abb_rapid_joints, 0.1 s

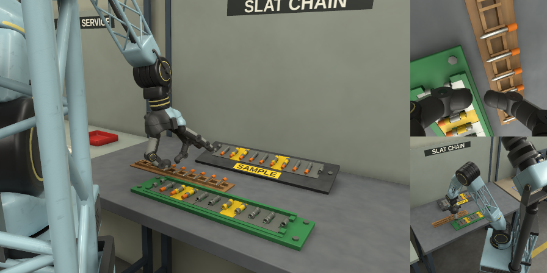R joints -1 27 -33 126 9 26 27, 517 -286 64, 0 -20 -98, 44 -88 18, 14, tips 0 -20 158, 30 124 157, 0 17 160, -30 125 157. Torso joints 504. Camera -375 -205 394, 95 -19 -26, -19 -98 2
MoveAbsJ [-1.2,26.5,-32.9,125.8,9.3,26.1,27.3], vmax, fine, tool0;
g_MoveTo 13.9;
Set_thumb [0.0,-20.0,157.8];
Set_index [30.3,124.3,157.2];
Set_middle [0.0,17.2,160.2];
Set_ring [-30.3,125.0,156.5];
Set_torso [504.2];

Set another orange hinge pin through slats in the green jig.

MoveAbsJ [-6.9,32.0,-39.4,119.7,14.2,34.2,43.3], vmax, fine, tool0;
Set_thumb [0.0,-20.0,158.5];
Set_index [30.3,123.6,158.0];
Set_middle [0.0,16.6,160.0];
Set_ring [-30.3,124.5,157.0];
